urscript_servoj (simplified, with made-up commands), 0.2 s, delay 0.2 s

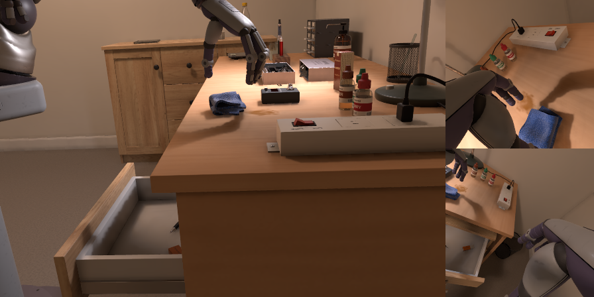R joints -44 37 108 -58 20 55, 477 137 960, 0 0 -100, 80 60 0, 106, tips 16 -12 136, 28 115 137, 6 116 138, -18 116 134. L joints 41 23 116 -115 8 99, 457 556 829, -8 -5 -100, -84 -53 10, 82, tips 16 -2 137, 27 -100 138, 5 -101 138, -16 -101 134. Camera 1140 126 942, -81 48 -32, 52 85 -5
right: servoj([-0.7717, 0.6500, 1.8837, -1.0121, 0.3445, 0.9545])
right: rq_move(0)
right: set_thumb([0.016, -0.012, 0.136])
right: set_index([0.028, 0.115, 0.137])
right: set_middle([0.006, 0.116, 0.138])
right: set_ring([-0.018, 0.116, 0.134])
left: servoj([0.7094, 0.4015, 2.0234, -2.0060, 0.1419, 1.7220])
left: rq_move(58)
left: set_thumb([0.016, -0.002, 0.137])
left: set_index([0.027, -0.100, 0.138])
left: set_middle([0.005, -0.101, 0.138])
left: set_ring([-0.016, -0.101, 0.134])

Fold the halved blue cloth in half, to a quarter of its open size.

left: servoj([0.6306, 0.4046, 2.0714, -1.9840, 0.3558, 1.9877])
left: rq_move(40)
left: set_thumb([0.016, 0.001, 0.137])
left: set_index([0.028, -0.104, 0.138])
left: set_middle([0.005, -0.105, 0.138])
left: set_ring([-0.016, -0.105, 0.134])
